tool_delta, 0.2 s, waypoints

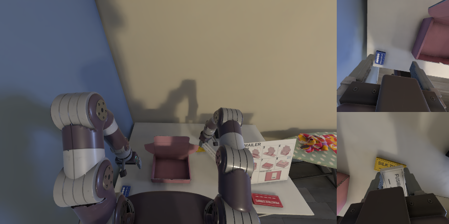R 273 798 487, 0 100 2, 85 -1 53, 53. L -213 679 272, 0 100 0, 100 0 -2, 94. Base. Camera 1650, 0 69 73, 100 0 0

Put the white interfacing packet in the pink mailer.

R487489495500500538494 L500500500 B500500500
